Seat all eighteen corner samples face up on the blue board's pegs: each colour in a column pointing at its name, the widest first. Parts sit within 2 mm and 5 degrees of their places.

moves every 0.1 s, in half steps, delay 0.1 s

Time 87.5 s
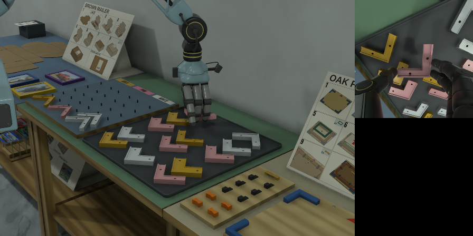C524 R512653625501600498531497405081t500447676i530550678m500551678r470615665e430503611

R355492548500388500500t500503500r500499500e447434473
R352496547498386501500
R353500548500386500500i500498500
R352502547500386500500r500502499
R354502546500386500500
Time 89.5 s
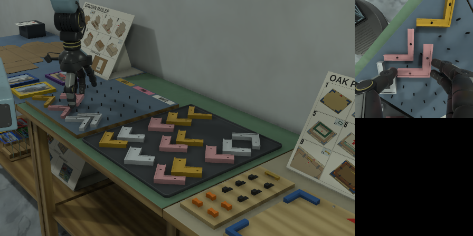C524 R414653657501600504514496599082t500446676i530550678m500551678r470613666e401480605

hold
hold
R498508494499500503500
R495514489
R496518486498502501500
R496516491498502501500
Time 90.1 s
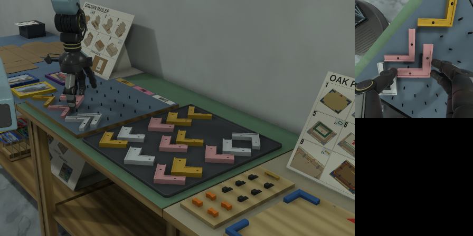C524 R414655656500600503514497599082t500446676i530550678m500551678r470613666e402481605

R495514493
R498512496
R499512498
R500514500
R500514500
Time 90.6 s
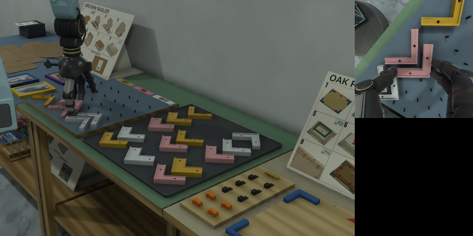C524 R413658655500600502515498599082t500446676i530550678m500551678r470613666e403483608

R500510500
R500506500
R502504499
hold
hold
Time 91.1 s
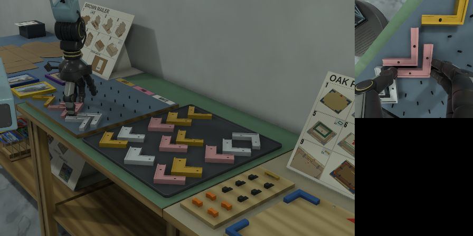C524 R413661655500600502515498599082t500446676i530550678m500551678r470613666e403485609

R500500500
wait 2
R500502500t500502500i500499500m500498500
Rt500501500i500500501m500500501
Rt500499500i500501500m500501500
hold
R500500500t500498500i500501500m500501500
R499496498t500498500i500502500m500502500
R499484498t500496500i500503500m500503500
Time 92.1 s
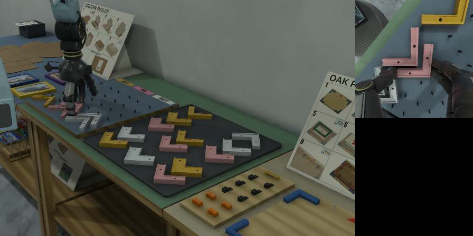C524 R413661655500600502515498599084t500445676i530552679m500553679r470613666e403485609

R502472499500502500500
R513464501500510500500t500498500m500501500r500506496
R529464501500524500500r500508495
R554470498500546500500r500508494
R578476499498568501500i500501499r500506495
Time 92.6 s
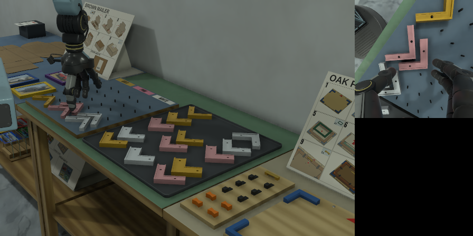C524 R417654655500600502526498596089t500443676i530554679m500555679r470620661e403481605

R602488499498588501500
R618496501498600501500
R627500502500608500500
R631500500500612500500r500501499
R631502500499614498500
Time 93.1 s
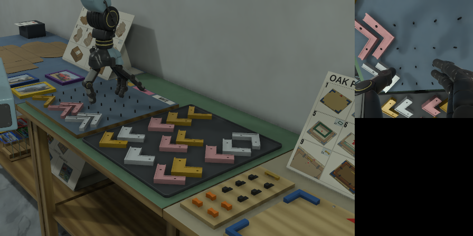C524 R444651655500600501589499545089t500443676i530555678m500555679r470624658e407483605

R632504502499614498500
R632506502499614498500
R633508499499614498500
R633510499499614498500
R631512500499614498500
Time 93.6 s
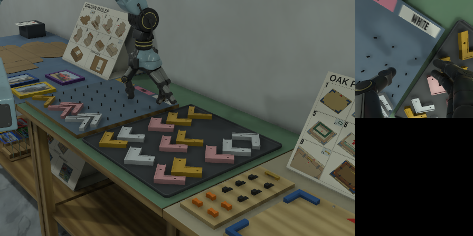C524 R478653655500600499585499448089t500443676i530555678m500555679r470624657e413495614

R626514500497610499500
R620512500497604497500e531584541
R607512501498592496500e531580532
R594510501500580496500e534570522
R571508498501560497500e529552511
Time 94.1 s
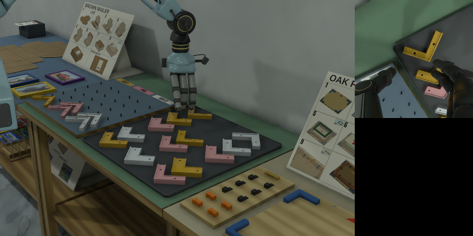C524 R508656655499600497511497401089t500443676i530555678m500555679r470624657e421515624

R545504498502540499500
R522502499500520500500
hold
hold
hold
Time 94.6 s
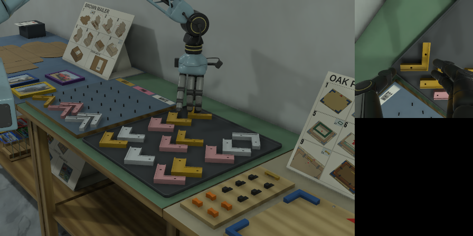C524 R516657655499600497485497401089t500443676i530555678m500555679r470624657e426523625

R499500498
hold
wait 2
R507504510506500498500
R515508520510500498500
R516508521512500497500
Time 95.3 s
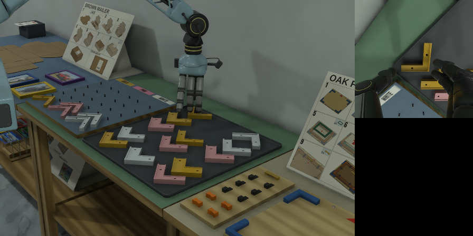C524 R517657656500600499486499401089t500443676i530555678m500555679r470624657e426523625

R513508516510500498500
R507510510
R504516505
R501516502
R500510500
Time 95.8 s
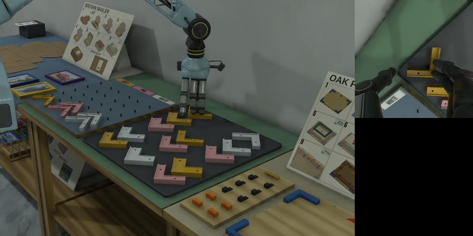C524 R520660659501600504486504401089t500443676i530555678m500555678r470624657e429525624

R497508499
hold
R497506497
R493506494
R487506490m500501500
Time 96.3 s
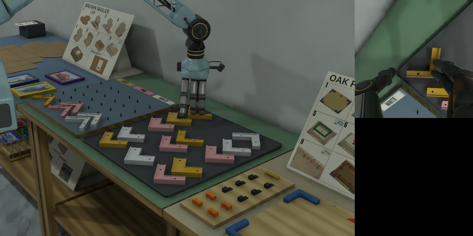C524 R519661659501600503486503401088t500443676i530554678m500554678r470624657e429525625

R484506487i500501501
R484506489
R488506492
Rm500502500
R497504497
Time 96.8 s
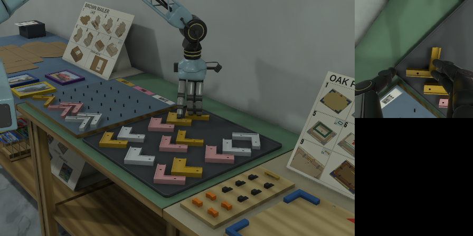C524 R517661657502600503486504401088t500443676i530554678m500554678r470624657e428523624

R499498498m500502500
R498492496i500502500m500502500
R498490494501502502500m500501500
R496490491499502503500i500501500
R491488484493500503500i500499500m500499500
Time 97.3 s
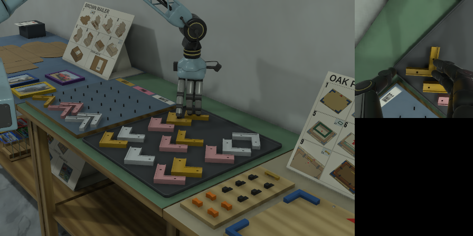C524 R516659656501600503485504401090t500443676i530556678m500556678r470624657e428521624

R489484479490500502500
R490486482492500501500
R496490486494500501500
hold
R499498498
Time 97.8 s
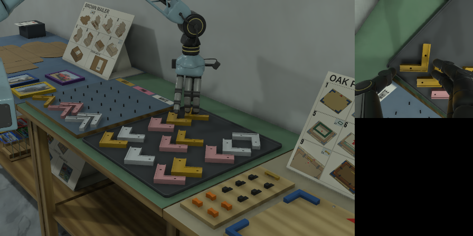C524 R514657652499600498485497401089t500443676i530555678m500555678r470624657e425520624

R497500499
hold
hold
hold
R500514500500504500500
R499526503500506500500
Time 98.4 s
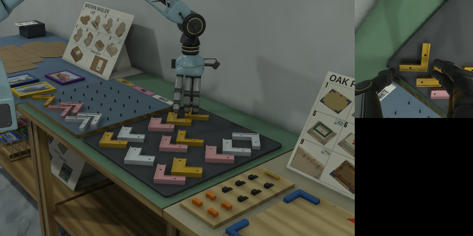C524 R514657652499600497485497401089t500443676i530555678m500555678r470624657e425520625

R499532503
R501524502500502500500
R500518500
R500514500
R500508500
